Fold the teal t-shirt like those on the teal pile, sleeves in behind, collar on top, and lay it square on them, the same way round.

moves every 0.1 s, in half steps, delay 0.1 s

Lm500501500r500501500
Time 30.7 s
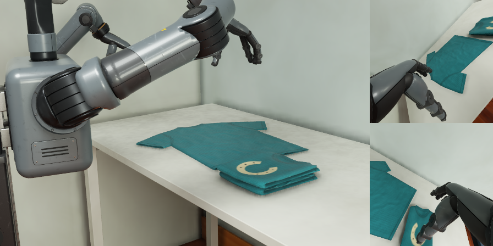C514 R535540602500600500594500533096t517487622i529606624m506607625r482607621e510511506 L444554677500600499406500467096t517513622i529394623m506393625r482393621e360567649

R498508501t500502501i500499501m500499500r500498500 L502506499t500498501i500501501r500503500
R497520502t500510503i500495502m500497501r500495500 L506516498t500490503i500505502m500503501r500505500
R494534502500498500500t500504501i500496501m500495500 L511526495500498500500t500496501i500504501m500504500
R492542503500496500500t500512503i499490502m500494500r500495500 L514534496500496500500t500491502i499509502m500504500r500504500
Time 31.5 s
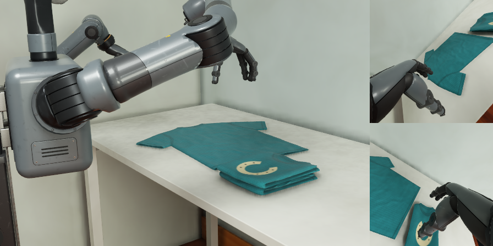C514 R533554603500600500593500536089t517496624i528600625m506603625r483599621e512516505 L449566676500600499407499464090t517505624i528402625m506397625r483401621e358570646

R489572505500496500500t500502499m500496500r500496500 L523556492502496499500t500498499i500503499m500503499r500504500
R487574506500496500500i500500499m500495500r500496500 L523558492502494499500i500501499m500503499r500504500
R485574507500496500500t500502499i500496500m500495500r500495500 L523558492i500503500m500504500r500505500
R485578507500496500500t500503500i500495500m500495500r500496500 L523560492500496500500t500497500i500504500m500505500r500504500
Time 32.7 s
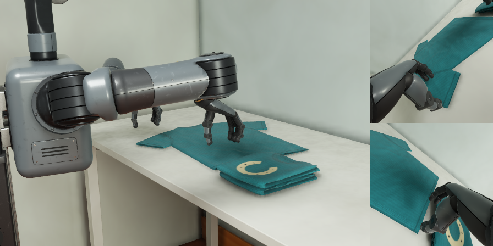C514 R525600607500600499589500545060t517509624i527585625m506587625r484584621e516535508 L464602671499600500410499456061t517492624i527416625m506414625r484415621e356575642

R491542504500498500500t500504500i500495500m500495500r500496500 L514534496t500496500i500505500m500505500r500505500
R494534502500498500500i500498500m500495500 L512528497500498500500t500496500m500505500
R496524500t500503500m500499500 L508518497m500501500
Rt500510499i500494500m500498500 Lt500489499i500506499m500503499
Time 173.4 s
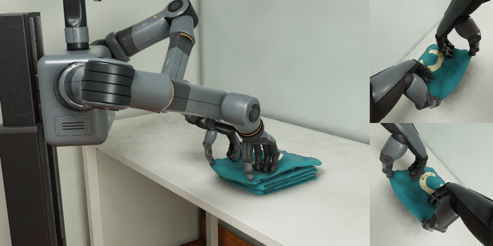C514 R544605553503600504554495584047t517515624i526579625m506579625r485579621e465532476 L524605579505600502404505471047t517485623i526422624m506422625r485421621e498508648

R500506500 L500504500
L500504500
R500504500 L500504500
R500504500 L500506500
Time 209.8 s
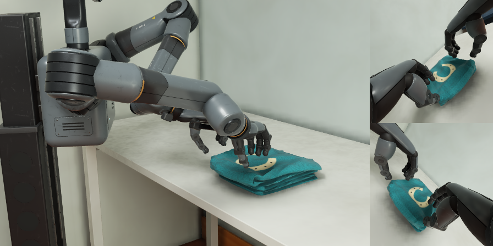C514 R540593550518594529551466579035t517521624i526573624m506573624r485573621e450527473 L518594579533594509410535473036t517479624i526427625m506427624r485427621e497509642

R505478493t500495500i500504500m500504500r500504500 L510476521t500505500i500495500m500495500r500495500
R507478491t500497500i500502500m500502500r500502500 L512474525t500502500i500498500m500498500r500499500
R509480489t500495500i500504500m500504500r500504500 L513476529500500502500t500506500i501495500m500494500r500495500
R511482487t500498500i500502500m500502500r500502500 L515480535500502504500t500502500i500498500m500498500r500498500
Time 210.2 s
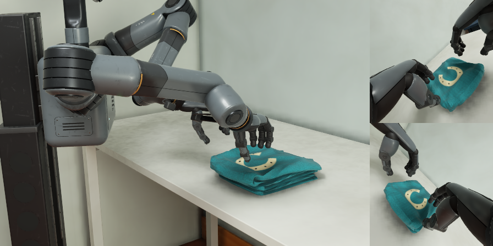C514 R541589549518594529551466579043t517517624i526577625m506577624r485577621e448525473 L520588584533594509410534473044t517483624i526423625m506423625r485423621e496506648

R513484485496500502500t500496500i500504500m500504500r500505500 L518484540499504506500t500506500i501494500m500494500r499494500e487482557
R516486482494500505500t500498500i500502500m500502500r500502500 L522484544497506508500t500502500i500498500m500499500r500498500
R516488482490502505500t500495500i500505500m500505500r500505500 L525484550497508512500t500507500i501494500m500494500r499494500
R518488480489502507500t500498500i500502500m500502500r500502500 L527484554498510516500t500502500i500498500m500498500r500498500
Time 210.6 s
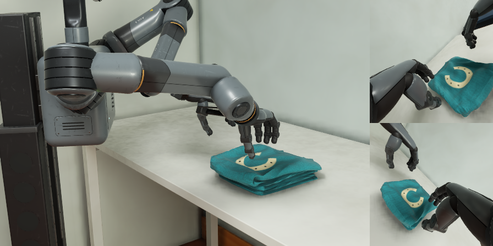C514 R544586545516595526552469580051t516513624i527580625m506581624r484581621e449525473 L524584592528596507407529476054t517488624i527418625m506418625r484418621e494502661

R520488480487502509500t500494500i501506500m500506500r499506500 L530486557496510518500t500507500i501493500m500493500r499493500
R522488478483504510500t500498500i500502500m500502500r500502500 L530488559496512520500t500502500i500498500m500498500r500498500
R524490476483504510500t500494500i501506500m500506500r499506500 L530488561498514518500t500507500i501494500m500493500r499493500e452502585
R524490474483504512500t500498500i500502500m500502500r500502500e526508504 L528488566498514516500t500503500i500498500m500498500r500498500e447502577
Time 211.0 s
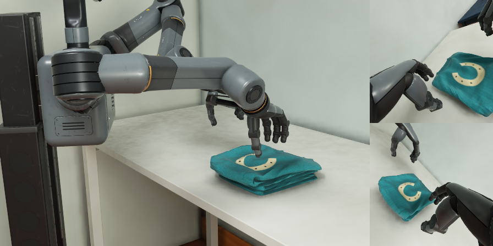C514 R548583540510598515555482581060t516509624i527585625m506585624r484585621e452527473 L530582604514599503402514484064t517493624i527413625m506413625r484413621e487503681

R524490474485504511500t500493500i501506500m500506500r499506500 L524488564499512514500t500507500i501493500m500493500r499493500
R525490471487504509500t501497500i500502500m500502500r500502500 L522490566499512510500t500503500i500497500m500497500r500497500
R527492471491504507500t501493500i501507500m500507500r499506500 L518492567499512506500t500506500i501494500m500493500r499494500
R527492471494504503500t500497500i500502500m500503500r500502500 L516492567500510504500t500503500i500497500m500497500r500497500
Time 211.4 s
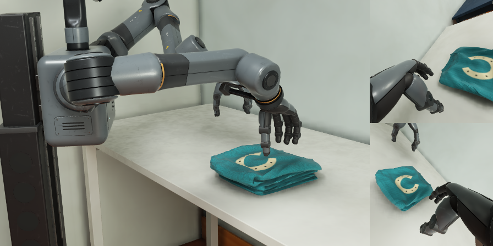C514 R553581533503600505558494581070t517503624i528590625m506590624r484590621e458529474 L535579618505600500400505493076t516500624i528407625m506407625r483407621e476504697

R525490471496504502500t500493500i501506500m500507500r499507500 L514492567502510504500t500506500i501494500m500494500r499494500
R525490469496504502500t500497500i500503500m500503500r500503500 L512492565500510504500t500503500i500497500m500497500r500497500
R527492471t500494500i501506500m500506500r499506500 L510492565500510502500t501505500i500495500m500495500r500495500e445510537
R527492471498504500500t500497500i500503500m500503500r500503500 L510494565500510502500
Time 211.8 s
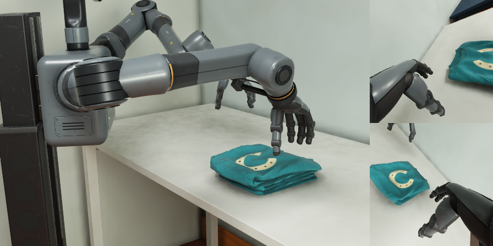C514 R559580527501600502561498579083t517497624i528596625m506596624r483596621e462531475 L537578632502600500400502501088t516505624i528401625m506401625r483401621e465508707

R528492473498504500500t500495499i500505500m500505500r499506500 L508494562500510502500t500504499i500496500m500496500r500496500
R528494473498504500500r500503500 L506494560500508502500
R526494475t500496499i500504499m500505500r500505499 L504496558502508502500t500503499i500498499m500497500r500497500
R524494476498502500500t500498500i500501500m500502500r500502499 L503498554502506502500
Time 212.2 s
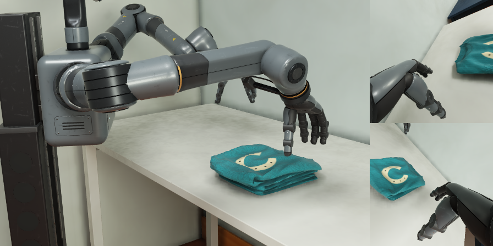C514 R565578521500600501563499578094t517492623i529602625m506602625r482602622e466533476 L539576645501600500400501508096t517509623i529398625m506397625r482397621e454511714

R522494478498504500500t500497499i500503499m500504500r500504500 L503498548500506500500t500502500i500496499m500497500r500497500
R518496482t501500500i500501500m500501500r500501500 L502496542500506500500i500496499m500499500r500499500
R515496485500502500500t501498499i500502499m500503500r500503500 L501498536t500501500i501495499m500498500r500498500
R513498487 L501498528500504500500t500501500
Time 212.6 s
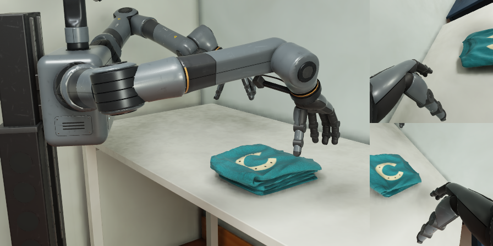C514 R570577517500600500564500577096t517489622i529603624m506605625r482605621e469534477 L540576655501600500401501513096t517512622i529396624m506394625r482394621e446514717

R507500491 L500500516
hold
hold
R500500500
R502500502t500502501i500501500m500497500r500497500 L500500498t500498501i500501500m500502500r500503500
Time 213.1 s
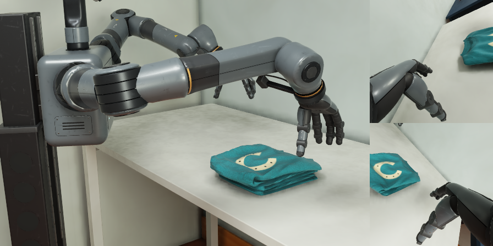C514 R571577515500600500564500576096t517487621i529602625m506607625r482607621e471535478 L540576658501600500401501515096t517513622i529396624m506393625r482393621e443515718

R505500510 L503500492500498500500t500495502i500503501m500501500
R508500521t500505502i500499500 L506500483500496500500t500498501i500501501m500502500r500502500
R511500529500498500500r500497500 L512500479500494500500t500497501i500499500m500501500r500503500
R513500533500496500500t499510502i500495501m500498500r501494500 L514500475500492502500t500488503i500506501m500505500r501506500
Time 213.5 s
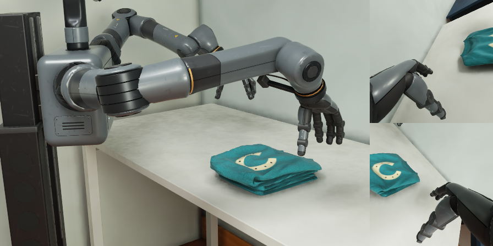C514 R572577517500600500565500576096t517490623i529602625m506604625r482604621e472535478 L540576657501600500401501513096t517510623i529399625m506395625r482396621e445515718

R516500539500496500500t499503500i500497500m500495500r500495500 L513502471500492502500t500498501i500502500m500501500r500501500
R518502542500496500500t500503500i500496500m500495500r500495500 L515502466500492500500t500498500i500503500m500504500r500504500e536482480
R518504544500496500500t500501499i500497499m500495500r500496500 L517504464500490500500t500501499i500501499m500504500r500504500
R519504548498496500500t500503500i500496500m500495500r500495500e528504519 L516504462500490500500t500496500i500503500m500507500
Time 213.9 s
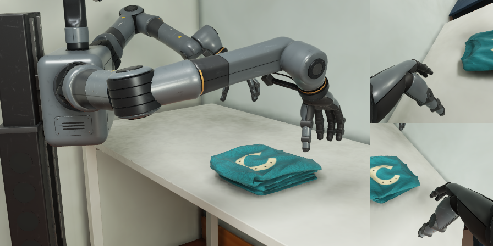C514 R575577525500600500562500578086t517497624i528598625m506600625r483598621e477537481 L543577650500600500400500507090t517505624i528402625m506398625r483399621e453512714

R517506553498496500500t500503500i500496500m500495500r500496500e530500521 L518508460500490500500t500494500i500503500r500504500
R517506555500496500500t500504500i500495500m500495500r500495500 L520508458500490500500t500493500i500504500m500505500r500504500
R517508555500496500500m500495500 L518510458500490502500m500505500r500504500
R517508555498496500500t500504500i500496500m500495500r500495500 L520512458498488502500t500495499i500503500m500505500r500504500
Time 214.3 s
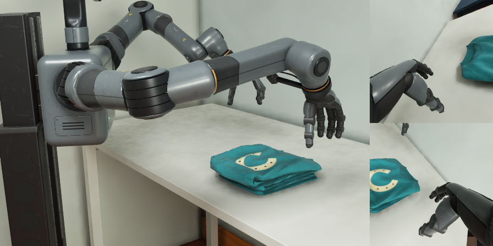C514 R579579536499600499560501580076t517500624i528592625m506594625r483593621e484538486 L547578642499600500400499499077t517499625i528406625m506405625r483405621e463509709

R515510555498496502500t500503500i500496500m500495500r500496500 L520514456498488502500t500498500i500503500m500505500r500504500
R513512557498496500500t500504500i500495500m500495500r500495500 L520514456500490502500t500497500i500503500m500505500r500504500
R511514555498496500500i500495500m500495500r500496500 L520516456500490502500t500498500i500503500m500505500r500504500
R509514553t500504500i500495500m500495500r500495500 L520518458500490502500t500495500i499505500m500505500r500504500
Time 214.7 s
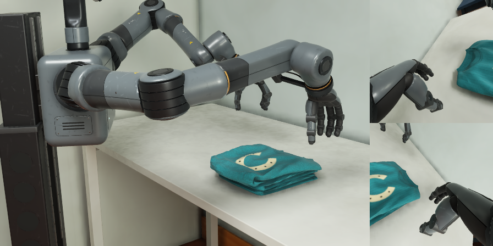C514 R583581548498600498558503582066t517505624i527587625m506588625r484587621e491540492 L552581633497600500400497491068t517495624i527410625m506411625r484410621e473507701

R507514554498498500500i500496500m500495500r500496500 L520516458498490502500t500498500i500503500m500505500r500505500e540498458
R507514554498498502500t500506500i500495500m500495500r500495500 L520516460498490502500t500495500i500505500m500505500r500505500e536498458
R505514550498498502500t500504500i500496500m500495500r500496500 L518518462498492502500t500498500m500505500r500505500e534502459
R503518548498498500500t500506500i500495500m500495500r500495500 L518520462500492502500t500495500i499506500m500505500r500505500
